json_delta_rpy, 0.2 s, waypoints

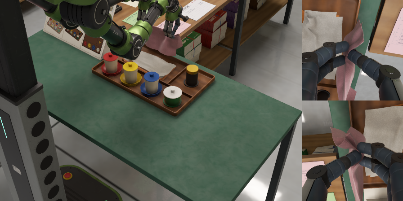R 723 -110 938, -1 0 -100, -100 1 1, 0, tips 0 4 140, 12 15 144, -12 15 144. L 722 50 938, -1 0 -100, 100 8 -1, 0, tips 0 0 143, 12 -14 146, -12 -16 144. Base. Camera -768 -1142 2168, 58 45 -67, 61 -79 -1

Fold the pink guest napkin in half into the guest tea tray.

{"right": {"position": {"x": -0.9, "y": 0.2, "z": 0.1}, "thumb": {"thumb_x": 0.0, "thumb_y": 19.9, "thumb_z": -14.1}, "index": {"index_x": 0.0, "index_y": -19.3, "index_z": -8.4}, "middle": {"middle_x": 0.0, "middle_y": -19.2, "middle_z": -8.2}}, "left": {"position": {"x": -0.1, "y": 0.0, "z": 0.0}, "thumb": {"thumb_x": 0.0, "thumb_y": -25.4, "thumb_z": -18.5}, "index": {"index_x": 0.0, "index_y": 26.3, "index_z": -12.4}, "middle": {"middle_x": 0.0, "middle_y": 17.6, "middle_z": -7.1}}, "base": {"forward": 0.0, "left": -0.1, "turn_left": 0.0}}
